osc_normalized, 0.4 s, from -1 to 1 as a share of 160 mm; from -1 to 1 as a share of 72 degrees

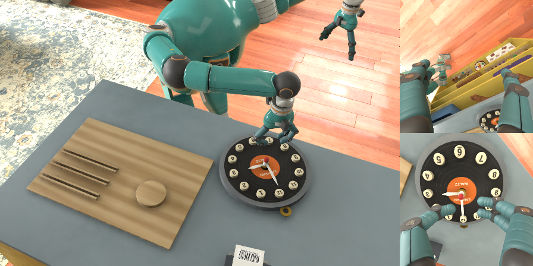R 606 -85 134, 0 0 -100, 19 98 0, 36, tips 0 -27 131, 12 26 132, -12 26 132. L 371 382 186, 0 0 -100, 100 -2 0, 126, tips 0 75 145, 12 -74 147, -12 -74 146. Base. Camera 1113 -623 986, -58 32 -75, 48 88 0

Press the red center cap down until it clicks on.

[-0.328, -0.007, 0.329, 0.000, 0.000, 0.000, 0.12, 0.000, -0.011, 0.007, 0.000, 0.000, 0.000, 0.000, 0.000, 0.000, 0.000, 0.000, 0.000, 0.000, 0.000, 0.000, -1.00, 0.000, 0.000, 0.000, 0.000, 0.000, 0.000, 0.000, 0.000, 0.000, 0.000, 0.000, 0.000]
